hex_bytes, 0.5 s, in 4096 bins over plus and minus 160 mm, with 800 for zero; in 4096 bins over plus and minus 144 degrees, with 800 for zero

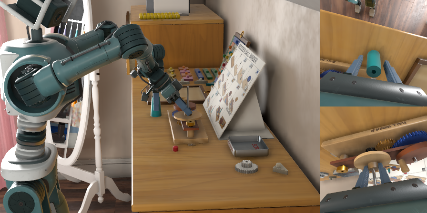R 89 547 1792, 65 76 2, -5 2 100, 27. L -24 588 2000, 0 100 0, -5 0 100, 60. Base. Camera 1660, 0 28 96, 100 1 0

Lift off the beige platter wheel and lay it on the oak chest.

7027F96DD800800800FEC7FE8016E6800800800748800800800
